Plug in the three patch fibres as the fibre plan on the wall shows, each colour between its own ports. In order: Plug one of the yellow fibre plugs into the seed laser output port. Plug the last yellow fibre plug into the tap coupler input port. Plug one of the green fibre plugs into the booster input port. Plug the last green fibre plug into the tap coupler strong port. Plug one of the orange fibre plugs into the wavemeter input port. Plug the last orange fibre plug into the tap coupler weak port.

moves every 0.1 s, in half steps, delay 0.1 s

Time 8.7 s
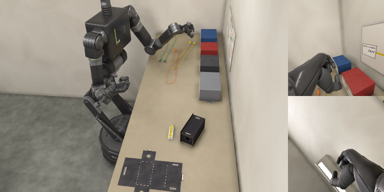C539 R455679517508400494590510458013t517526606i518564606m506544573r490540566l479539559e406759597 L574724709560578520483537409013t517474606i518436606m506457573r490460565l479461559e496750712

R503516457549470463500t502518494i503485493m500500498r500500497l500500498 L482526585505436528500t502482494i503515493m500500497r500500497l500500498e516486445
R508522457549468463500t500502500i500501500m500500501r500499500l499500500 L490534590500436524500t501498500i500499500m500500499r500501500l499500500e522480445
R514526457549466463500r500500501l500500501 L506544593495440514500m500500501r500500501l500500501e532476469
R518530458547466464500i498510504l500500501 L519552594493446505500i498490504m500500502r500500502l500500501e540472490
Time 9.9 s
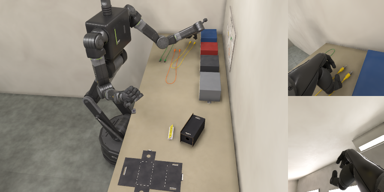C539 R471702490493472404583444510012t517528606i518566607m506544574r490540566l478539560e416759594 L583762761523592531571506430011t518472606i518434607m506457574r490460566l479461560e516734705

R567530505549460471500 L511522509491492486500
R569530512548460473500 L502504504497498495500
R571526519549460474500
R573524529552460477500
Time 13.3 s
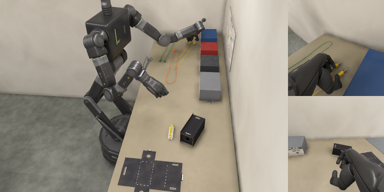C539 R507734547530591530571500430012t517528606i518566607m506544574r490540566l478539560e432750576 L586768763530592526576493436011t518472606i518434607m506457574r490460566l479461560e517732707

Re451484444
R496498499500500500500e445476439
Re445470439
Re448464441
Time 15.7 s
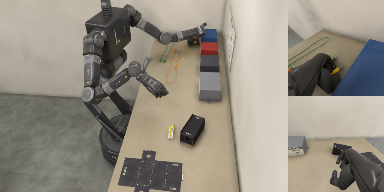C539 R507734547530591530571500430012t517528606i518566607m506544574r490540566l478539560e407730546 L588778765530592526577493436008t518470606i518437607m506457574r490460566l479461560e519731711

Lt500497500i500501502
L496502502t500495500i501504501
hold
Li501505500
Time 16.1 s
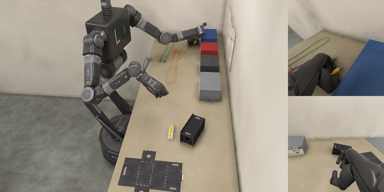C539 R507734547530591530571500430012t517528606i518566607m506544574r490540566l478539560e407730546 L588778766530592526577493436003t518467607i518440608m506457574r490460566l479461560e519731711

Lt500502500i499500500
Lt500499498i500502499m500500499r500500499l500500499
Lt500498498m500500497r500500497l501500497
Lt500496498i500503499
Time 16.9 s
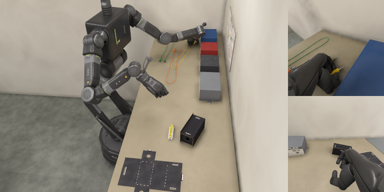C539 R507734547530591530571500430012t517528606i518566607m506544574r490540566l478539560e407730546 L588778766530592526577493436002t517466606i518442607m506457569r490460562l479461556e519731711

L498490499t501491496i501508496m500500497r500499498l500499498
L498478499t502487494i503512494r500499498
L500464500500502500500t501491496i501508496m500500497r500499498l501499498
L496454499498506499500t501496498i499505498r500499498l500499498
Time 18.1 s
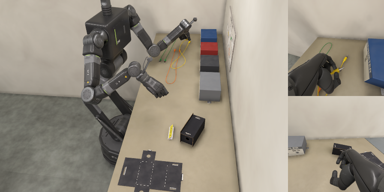C539 R507734547530591530571500430012t517528606i518566607m506544574r490540566l478539560e407730546 L568758745540591503538486409001t518465605i519443607m506455563r490457556l478458551e491751696

L483526413493552499500e425534525
L498538414493548499500t502487494i503513493e441526534
L516540427493542499500e464516527
L530538441494534500500e487506512
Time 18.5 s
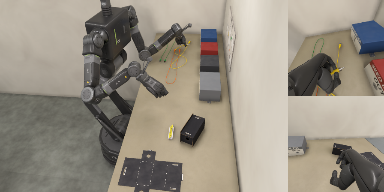C539 R507734547530591530571500430012t517528606i518566607m506544574r490540566l478539560e407730546 L564764726539591485503482402001t518465606i518443608m506455563r490457556l478458551e478757702

L544530459496526499500e508498512
L549522471496518499500e521496531
L546516484497512500500e530494542
L539512492497508500500e527492539
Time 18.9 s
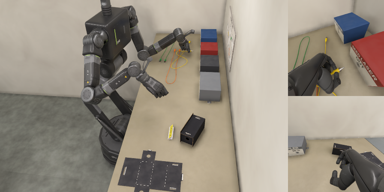C539 R507734547530591530571500430012t517528606i518566607m506544574r490540566l478539560e407730546 L572770717536590476486479403001t518464606i518443608m506455563r490457556l478458551e480756705

L521506497e517494523
L506500500t501488494i502512493
Lt501492496i502508495
Lt501495498i500506496
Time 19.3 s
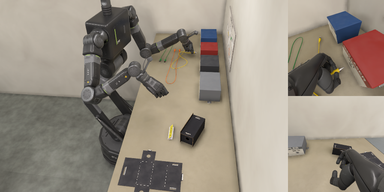C539 R507734547530591530571500430012t517528606i518566607m506544574r490540566l478539560e407730546 L577772716535590474483478404001t518464606i520443608m506455563r490457556l478458551e484755711

Lt502494497i495506496
hold
L500500503t502494497i500506496
L503502503
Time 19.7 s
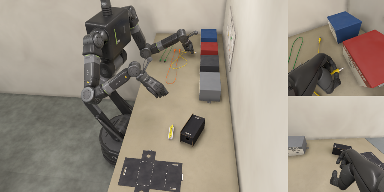C539 R507734547530591530571500430012t517528606i518566607m506544574r490540566l478539560e407730546 L577772716535590473483478404001t518465606i518443608m506455563r490457556l478458551e484755710

hold
hold
hold
L510494501500504500500e511496512
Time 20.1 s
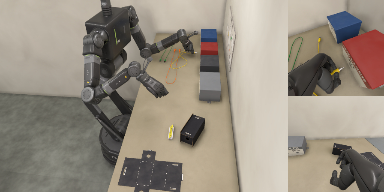C539 R507734547530591530571500430012t517528606i518566607m506544574r490540566l479539560e407730546 L578772716535590474483478404001t518465606i518443607m506455563r490457556l478458551e484755711

L518492500502510501500e520492523
L521492500502510501500e521492524
L518494500500508503500e520492520
L514496499e514492512
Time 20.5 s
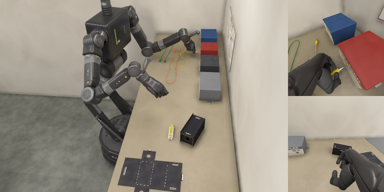C539 R507734547530591530571500430012t517528606i518566607m506544574r490540566l478539560e407730546 L581771716532591472478479405001t518465606i518443607m506455563r490457556l478458551e487754714

L513498498
L511500499
L511498499
Lt501494498i501506497
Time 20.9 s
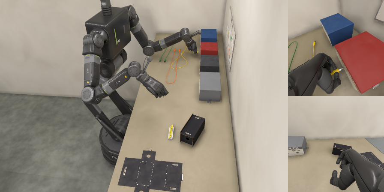C539 R507734547530591530571500430012t517528606i518566607m506544574r490540566l478539560e407730546 L584771716531591472477479405001t518465606i518443607m506455563r490457556l478458551e490753715

Li501507497
Lt501492497i501508496
Lt502491496i502510495
Lt502487493i503513492
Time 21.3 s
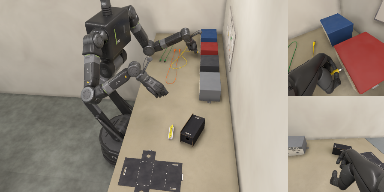C539 R507734547530591530571500430012t517528606i518566607m506544574r490540566l478539560e407730546 L584771716531591472477479405001t518465606i518443608m506455563r490457556l478458551e491752715

L507498498t504479487i505520485m500500501r500500501
L511498496t504473481i506525479
L514498496t505472480
L515498495i507526478r500500499
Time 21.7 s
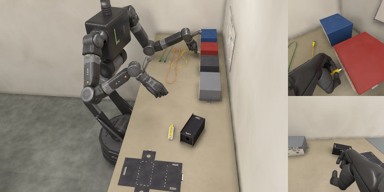C539 R507733547530591530571500430012t517528606i518566607m506544574r490540566l478539560e407730546 L585771715531591472477479405000t517464606i518442608m506455564r490457557l478458551e492752715

L511498496m500500499
hold
hold
hold
L511496494
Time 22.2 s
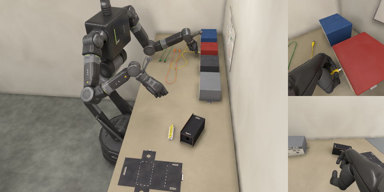C539 R507733547530591530571500430012t517528606i518566607m506544574r490540566l478539560e407730546 L585771715531591472477479405000t517463606i518442608m506455563r490457556l478458551e492752715

L512496492
L512496492
L512494495
L514496496
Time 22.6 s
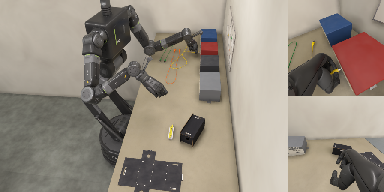C539 R507733547530591530571500430012t517528606i518566607m506544574r490540566l479539560e407730546 L586771715531591472478479405000t517463606i518442608m506455563r490457556l478458551e492752714

L513498498500502497500
L512498495
L512500495
hold
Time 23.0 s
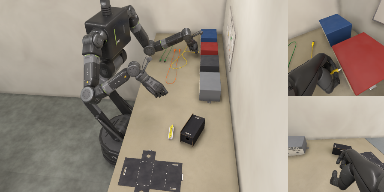C539 R506733547530591530571500430012t517528606i518566607m506544574r490540566l478539560e407730546 L586771715532591472477479405000t516463606i518442608m506455563r490457556l478458551e492752714

L514498493
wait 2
L504498498t502485491i503516491
L499498502t500499500i500501500
L497498503t500501500i500499500
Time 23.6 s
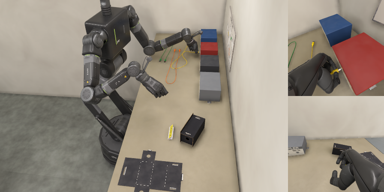C539 R507733547530591530571500430012t517528606i518566607m506544574r490540566l478539560e407730546 L586771715532590472477479405000t517463606i519442609m506455563r490457556l478458551e492752714

Lt500502500i500498500
Lt500502499i500498499
Lt500503500i500497500
L492500501500496500500t500504500i499497499e496504507
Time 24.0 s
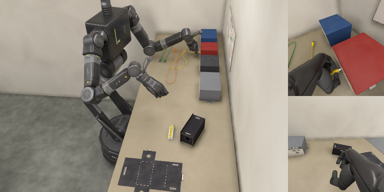C539 R507734547530591530571500430012t517528606i518566607m506544574r490540566l478539560e407730546 L586771715532591472476479405003t516466606i518440608m506455563r490457556l478458551e491752715

L483500501500492497500t500503500i499498500e489506512
L479500503500490497500t500501500m500501504r500500503l501502502e485506514
L482500503500492497500t501500500m500501506r500501504l501503503e487504512
L489500501r500502507l500502506e493502508
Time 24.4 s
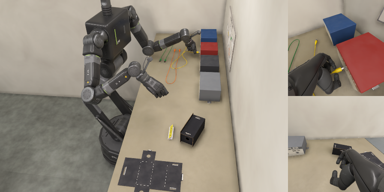C539 R507733547530591530571500430012t517528606i518566607m506544574r490540566l478539560e407730546 L583771715535590474482479404007t516469606i518437608m506456565r490458557l479459552e489753717

L494500500500498500500m500500506l500501504
Lm500500506r500499503
Lt500498501i500503500r500501504l501500503
Lt500495501i501506500m500500503r500501503
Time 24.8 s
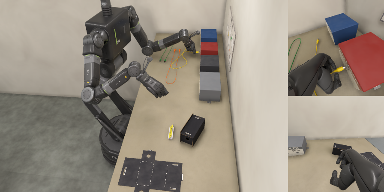C539 R507734547530591530571500430012t517528606i518566607m506544574r490540566l478539560e407730546 L581771715536590474483479404006t517468606i518437608m506456573r490459564l479461557e488753718

Lt500496500
Lt500497500i501506500l500500501
Li500506500
Lt500499500i500506499
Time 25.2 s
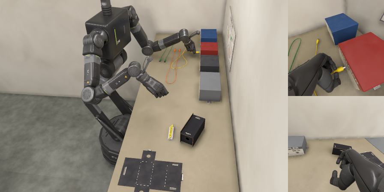C539 R507734547530591530571500430012t517528606i518566607m506544574r490540566l478539560e407730546 L581771715535590474483479404000t517464607i519443609m506456574r490460566l479461559e488753718

Lt500500499i500500499
Lt501493495i502509494m500500499r500500499l500500499
Lt502483489i504517487m500500497r500500497l501500497
Lt504477483i506523481
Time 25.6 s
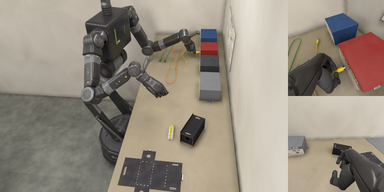C539 R507734547530591530571500430012t517528606i518566607m506544574r490540566l478539560e407730546 L581771715535590474483479404000t517463606i519446608m507456574r490460566l479461559e488753718

L503498500t503479486i505522483m500500497r500500497
L507496498t504477484i506523481m500500497r500500497l501499497
L513494498i506523482m500500497
L518494495m500500497r500500497
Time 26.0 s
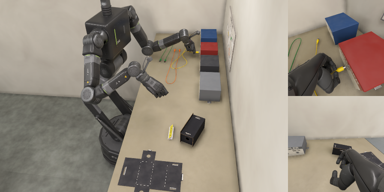C539 R507733547530591530571500430012t517528606i518566607m506544574r490540566l478539560e407730546 L581772715535590474483479404000t517462605i519447608m507456570r490460562l479461555e488753718

L521494492t504477484i506524481m500500497r500500497l500500498
L525494487
L526494485i506525479m500500497r500499497l500500498
hold
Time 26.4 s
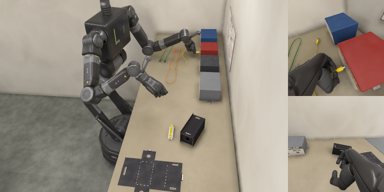C539 R506733547530591530571500430012t517528606i518566607m506544574r490540566l478539560e407730546 L582772715535590475484479403000t516461605i519446609m507456566r490460559l479460553e490753717

L519492493
L520492496m500499498r499499499l500499499
L520494496
L519496493
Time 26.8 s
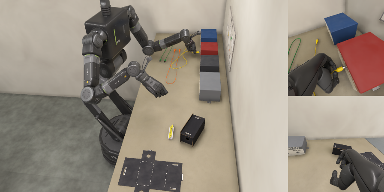C539 R506733547530591530571500430012t517528606i518566607m506544574r490540566l478539560e407730546 L583772715535590475484479404000t515461604i519446609m507455563r490459557l479459551e490753716

L519498490r500498499l500499499
L518496489
L518494489
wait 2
L519494487
L520494486
L522492487
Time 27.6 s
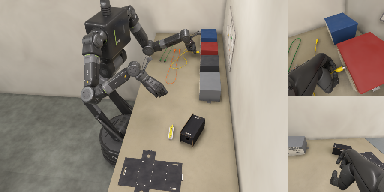C539 R506733547530591530571500430012t517528606i518566607m506544574r490540566l478539560e407730546 L583772715535590475484479403000t515460604i519446609m507455563r490457556l478458550e490753716

L521490492
L521492494
L521494494
hold
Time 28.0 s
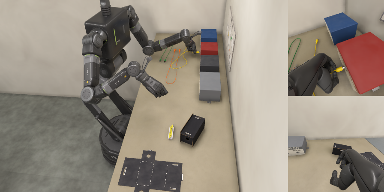C539 R506733547530591530571500430012t517528606i518566607m506544574r490540566l478539560e407730546 L583772715535590475484479403000t514460604i519446609m507455563r490457556l478458550e491752716

L521496492
L520496489
L520494489
hold
hold
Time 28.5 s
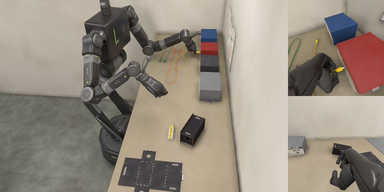C539 R506733547530591530571500430012t517528606i518566607m506544574r490540566l478539560e407730546 L583772715535590475484479403000t514460604i519446609m507455563r490457556l478458550e491752716

L514494493
L507496498
L500496500
L496496502
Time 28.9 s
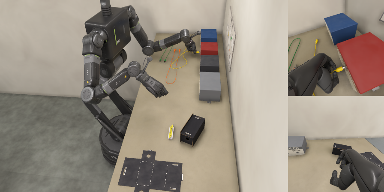C539 R507733547530591530571500430012t517528606i518566607m506544574r490540566l478539560e407730546 L583772715536590475484479404000t515460604i519446609m507455563r490457556l478458550e490753716

hold
L497498500
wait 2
Li506525479
Lt504484491i504518486m500501502r500501502l500501501
Lt502498499i501502496m500501506r500501504l501501503
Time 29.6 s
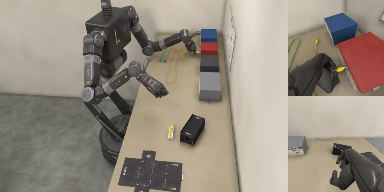C539 R507734547530591530571500430012t517528606i518566607m506544574r490540566l478539560e407730546 L583772715535590474483479404000t516461605i519446609m507455563r490457556l478458550e489753717

Lt501509502i498489499m499501510r500503507l501503506
Lt501512503i498487499m499500509r500502508l501502507
Lt500513503i498487500m500500503
Lt500506500i499495500m500500502
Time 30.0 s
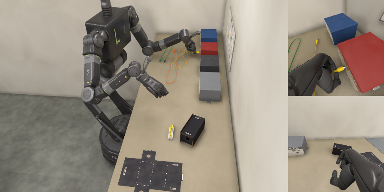C539 R507734547530591530571500430012t517528606i518566607m506544574r490540566l478539560e407730546 L582772715535590474483479404005t517467606i518438607m506457572r490460563l479461556e489753717

Lt500501499l500500501
L499496502t500498499i500502500r500500501l500500501
L492484506500498500500m500500501
L482472511502494501500
